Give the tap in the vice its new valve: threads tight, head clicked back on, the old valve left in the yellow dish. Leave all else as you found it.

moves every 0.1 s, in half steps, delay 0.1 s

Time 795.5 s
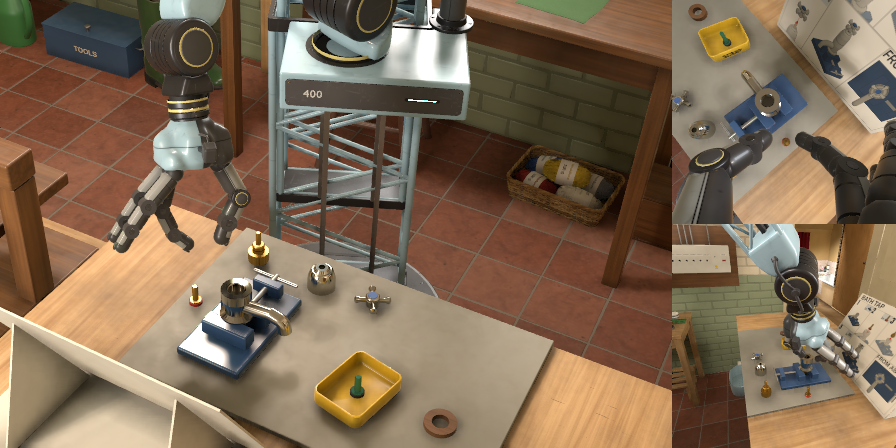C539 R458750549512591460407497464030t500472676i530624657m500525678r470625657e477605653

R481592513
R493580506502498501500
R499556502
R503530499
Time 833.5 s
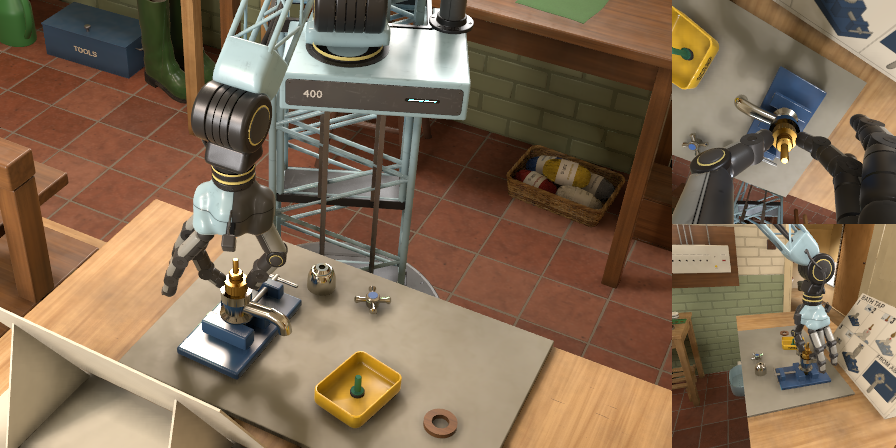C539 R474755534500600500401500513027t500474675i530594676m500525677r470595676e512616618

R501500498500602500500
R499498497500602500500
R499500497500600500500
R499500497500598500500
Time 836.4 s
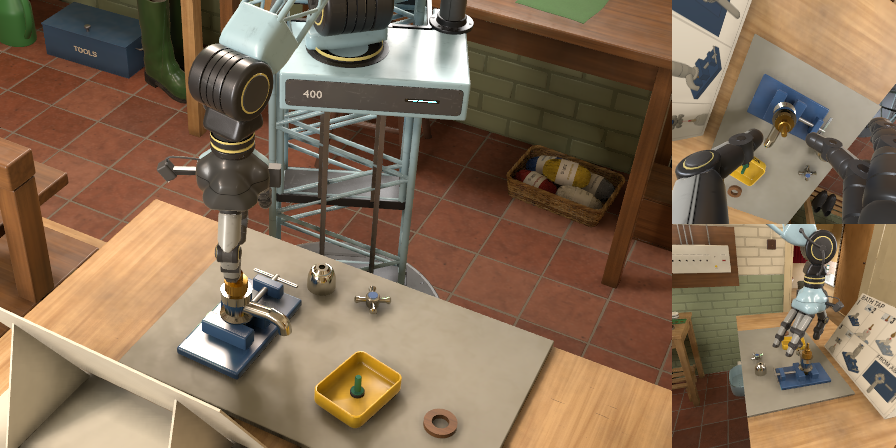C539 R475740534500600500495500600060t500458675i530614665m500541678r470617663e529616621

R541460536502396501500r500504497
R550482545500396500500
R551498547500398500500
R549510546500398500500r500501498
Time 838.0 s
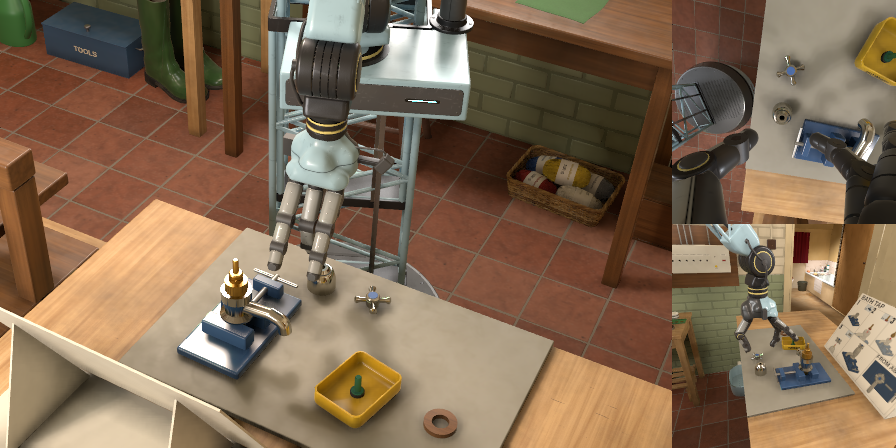C539 R505754562500600500477500403069t500453675i530624657m500545678r470625657e516603644

R502554501500462500500
R499534502500488500500
R499520502500498500500
R498510499
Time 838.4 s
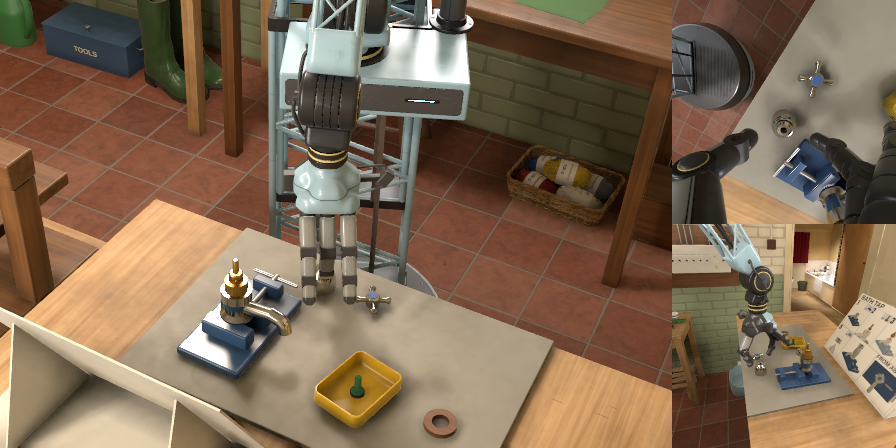C539 R506766563500600500510500400069t500453675i530624657m500545678r470625657e514606635

R500506500
R500504500
hold
hold
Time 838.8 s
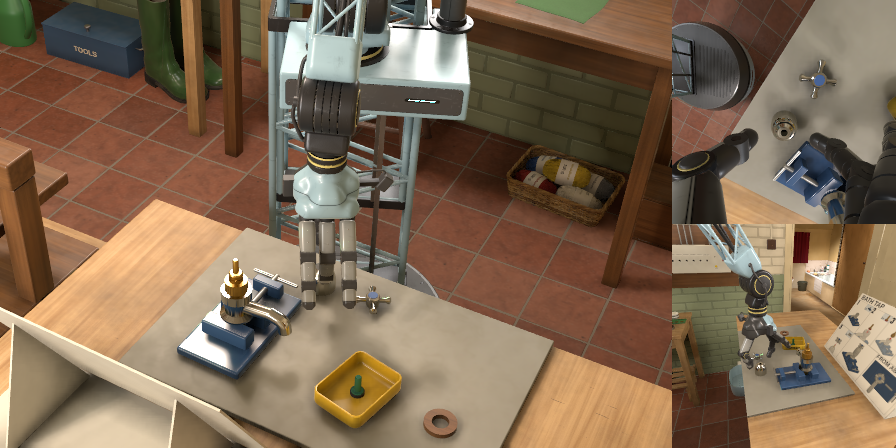C539 R506767563500600500510500401069t500453675i530624657m500545678r470625657e514607634

R500512500t500501500m500500501
R500526500t500504500m500496500
R497540501t500508500m500492500
R498542499t500510501m500489500
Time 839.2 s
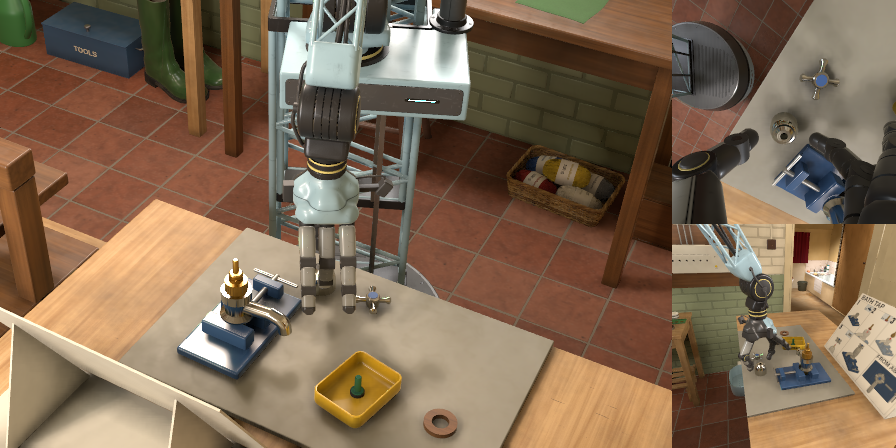C539 R506771563500600500510500400066t500455675i530624657m500544678r470625657e514608632

R500536500t500511500m500489500
R502526501t500501500m500499500
Rt500509498i500497502m500486497r500497503
R499504502t500501500i500501499m500499500r500500501
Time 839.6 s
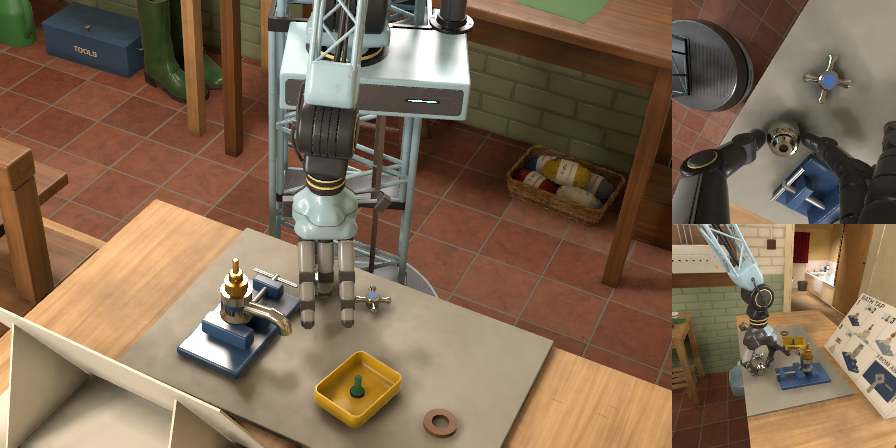C539 R506777563500600500510500400048t500463676i530624657m500535678r470625657e513611626

Rt500504500i500501499m500496500
Rt500506499i500501500m500491498r500499501
Rt500519494i500495505m500471489r500496503
Rt500531488i500493506m500455478r500493506
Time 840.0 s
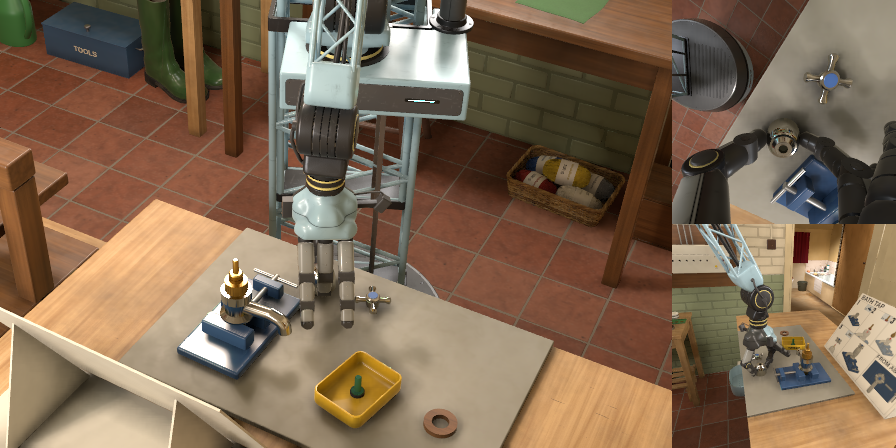C539 R506777563500600500510500400040t500466675i530624657m500530677r470623659e513611626

Rt500531488i500493506m500456478r500491507
R500492500500496500500t500530489i500492506m500458480r500493505
R500478500500490500500t500528490i500492506m500459482r500494504e503490517
R500454500500472500500t500527490i500492506m500460482r500498502e498480534
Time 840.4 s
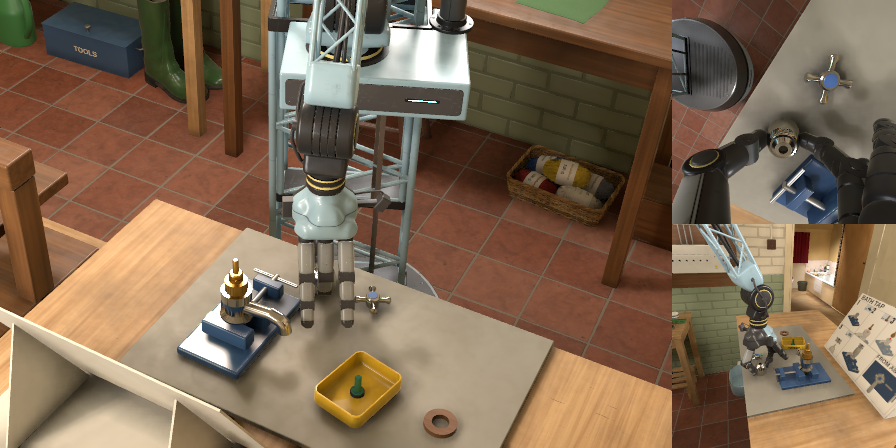C539 R506777563500600500512500401037t500468675i530615665m500528677r470609669e513611626

R500432500500450500500t500526491i500492505m500461483e487470553
R495416496500428500500i500494504r500502499e478468563
R487410490500416500500
R481414483500412500500t500525491i500496502m500462484r500498501
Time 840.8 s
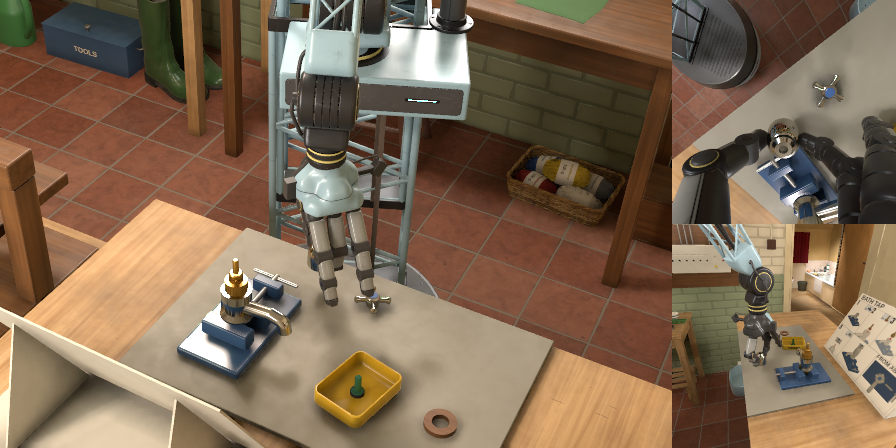C539 R505763562500600500548500412037t500468675i530606671m500528677r470608670e511606636

R475422478500412500500r500499501
R469430473502412501500
R464438468502414501500i500496502r500498501
R461448465502416501500t500525492i500496502r500499500
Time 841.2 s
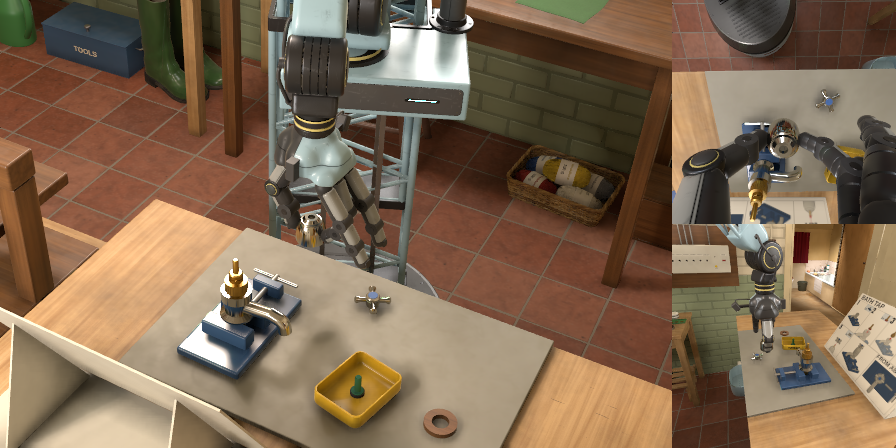C539 R500747558500600500590500456038t500468675i530602673m500529677r470608671e506602645

R456456460500418500500
R454462457500418500500i500497501r500497501
R450466455500418500500i500497501r500495503
R450468455500418500500i500497501m500463485r500494503
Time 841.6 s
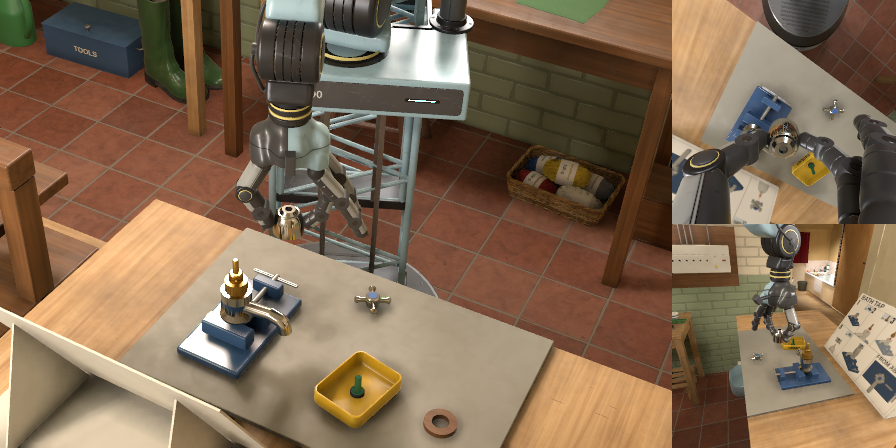C539 R491739550500600500599500513038t500468675i530598675m500529677r470604672e500603645

R448470455500416500500t500524492i500497501m500464485r500494503
R445470451500414500500
R444474450499418502500t500523493m500465486r500496501
R452492456499428502500t500522493r500497501
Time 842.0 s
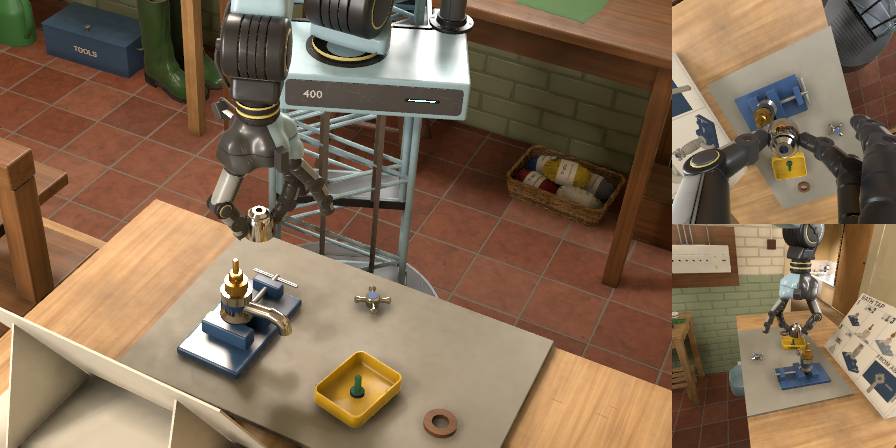C539 R481732540500600500575499566038t500468675i530595676m500529677r470598675e492606641

R463516466499436502500r500497501
R479546479498438499500m500466487
R489564491498440499500
R496558498498450499500
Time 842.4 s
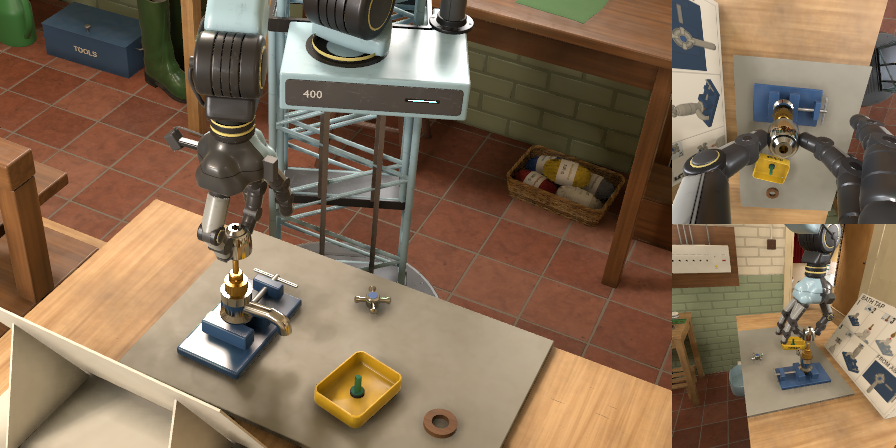C539 R474737534500600500537500593038t500468675i530594676m500529677r470595676e484610635

R500542500499466502500e466516489
R502524501t500521493m500467487e469512497
R501514503500496500500m500468487e476510500
R500506500m500468488e484506502
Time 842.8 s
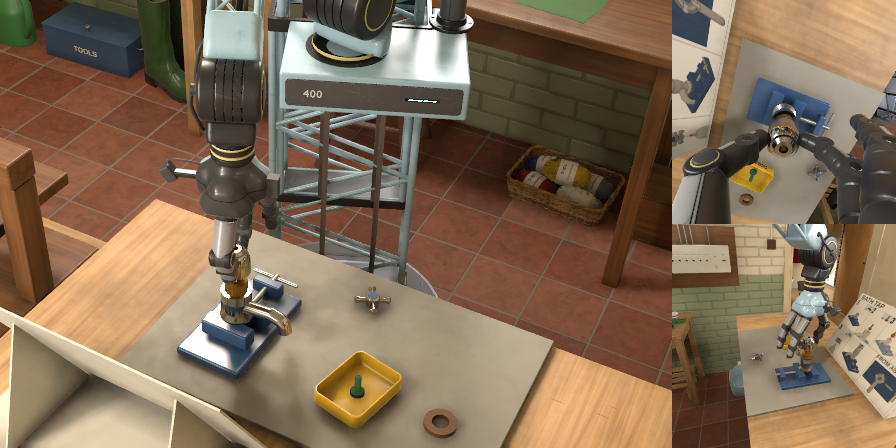C539 R474745534500600500518500598038t500468675i530594676m500529677r470595676e477614632

R502504501e484504502
R500502500
hold
hold
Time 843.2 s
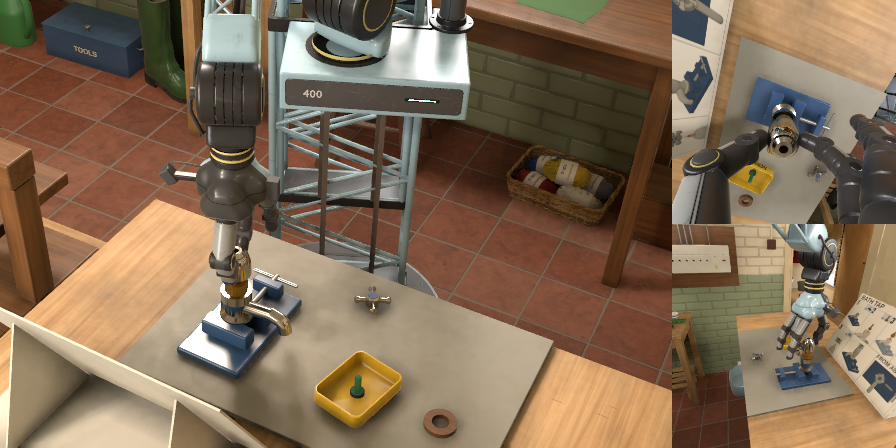C539 R474746534500600500518500598038t500468675i530594676m500529677r470595676e474615632

R500500500
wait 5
R500502500
R500506500e487506501
R500512500e480508500
R499514502e480510500
